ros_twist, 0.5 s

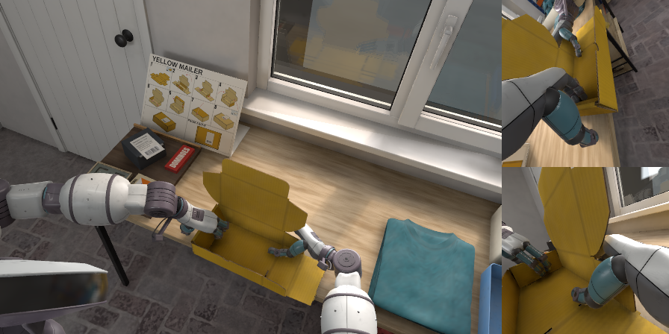R 754 -128 782, -27 79 -55, 81 49 33, 45, tips 31 27 152, 29 95 155, 6 91 155. L 670 88 797, 22 19 -96, -43 90 8, 77, tips 21 -11 154, 30 -106 155, 6 -111 154. Base. Camera 101 -324 1895, 61 27 -75, 43 -90 3

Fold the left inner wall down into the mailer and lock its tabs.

right_twist: {linear: {x: 0.000, y: 0.000, z: 0.000}, angular: {x: 0.00, y: 0.00, z: 0.00}}
right_gripper: {position: 0.050}
right_thumb: {thumb_x: 0.000, thumb_y: 0.000, thumb_z: 0.000}
right_index: {index_x: 0.000, index_y: 0.000, index_z: 0.000}
right_middle: {middle_x: 0.000, middle_y: 0.000, middle_z: 0.000}
left_twist: {linear: {x: 0.035, y: -0.001, z: -0.004}, angular: {x: 0.04, y: -0.19, z: -0.35}}
left_gripper: {position: 0.065}
left_thumb: {thumb_x: 0.000, thumb_y: -0.009, thumb_z: 0.000}
left_index: {index_x: 0.000, index_y: 0.008, index_z: 0.000}
left_middle: {middle_x: 0.001, middle_y: 0.008, middle_z: 0.000}
cmd_vel: {linear: {x: 0.000, y: 0.000}, angular: {z: 0.000}}
